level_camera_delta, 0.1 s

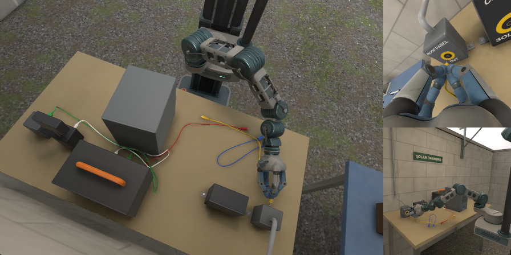R 394 857 119, 2 44 -90, 2 90 44, 2, tips 0 -8 160, 10 0 161, 0 13 156, -14 0 156. Base. Camera 922, 8 90 42, 100 -9 0

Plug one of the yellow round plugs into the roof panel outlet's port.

R497504497498499502498t500513493i481500489m500491495r509500495 B500500500
